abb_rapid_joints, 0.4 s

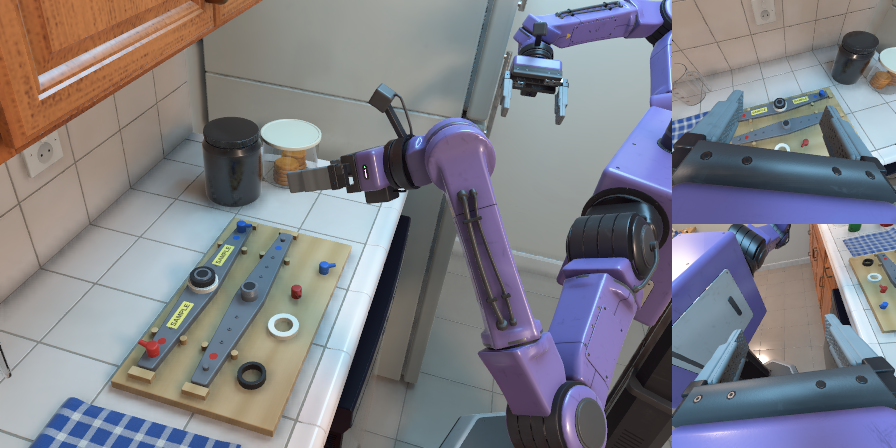R joints 151 51 49 123 29 -70 116, 306 -26 312, -40 80 -44, 90 44 -1, 94. L joints 148 112 76 130 45 93 -19, 439 476 334, 88 13 -46, 2 -97 -24, 94. Torso joints 769. Camera 46 1003 742, 45 -66 -60, -79 -60 8
T_ROB_R: MoveAbsJ [151.2,51.0,49.1,123.1,28.9,-70.5,116.2], vmax, fine, tool0;
T_ROB_R: g_MoveTo 94.0;
T_ROB_L: MoveAbsJ [148.0,112.4,76.5,130.0,44.9,92.9,-19.0], vmax, fine, tool0;
T_ROB_L: g_MoveTo 94.0;
Set_torso [769.0];

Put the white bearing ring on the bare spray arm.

T_ROB_R: MoveAbsJ [151.1,51.0,49.1,123.1,28.9,-70.5,116.2], vmax, fine, tool0;
T_ROB_L: MoveAbsJ [139.8,106.2,67.7,122.5,39.7,103.8,-2.2], vmax, fine, tool0;
T_ROB_L: g_MoveTo 85.0;
